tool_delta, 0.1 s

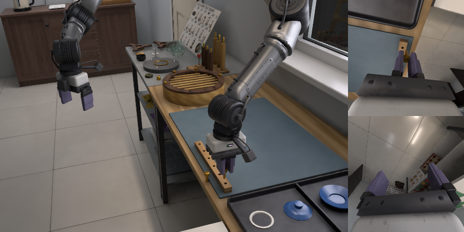R -341 471 1023, 0 100 0, 83 0 -56, 94. L 118 573 777, 0 100 0, -96 0 -28, 14. Base. Camera 669, -2 46 89, 100 4 0

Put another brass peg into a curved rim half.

R501500500 L469462488500499500486 B500500500
